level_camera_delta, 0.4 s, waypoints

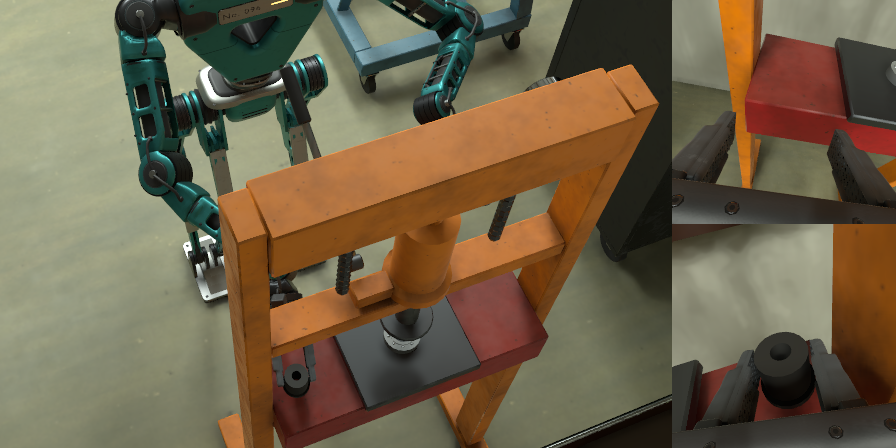R 3 1745 689, 17 31 -93, -98 0 -18, 48. L 333 1732 1056, 33 50 -80, -92 0 -38, 86. Camera 1803, 4 86 50, 100 -4 0

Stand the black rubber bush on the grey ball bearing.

R621487582500463500490 L500500500
